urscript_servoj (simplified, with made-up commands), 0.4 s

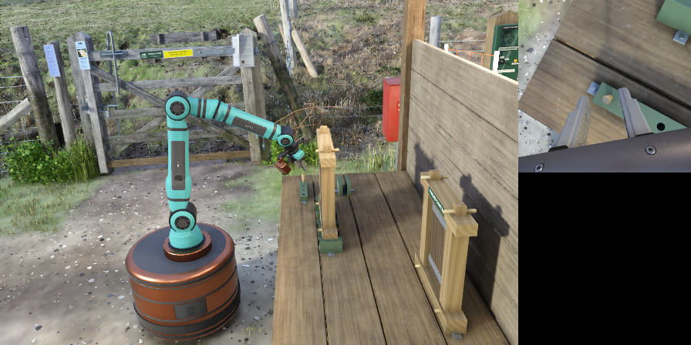R joints -37 1 116 20 40 137, 558 432 119, 18 41 -89, 92 -40 0, 35. Base. Camera 1536 -1554 1011, -49 78 -38, 86 50 -8
servoj([-0.6400, 0.0234, 2.0277, 0.3522, 0.7030, 2.3976])
rq_move(175)
set_base([0.000, 0.000, 0.0000])

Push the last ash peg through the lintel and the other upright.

servoj([-0.6418, 0.0463, 2.0538, 0.3724, 0.6569, 2.3723])
set_base([0.000, 0.000, 0.0001])
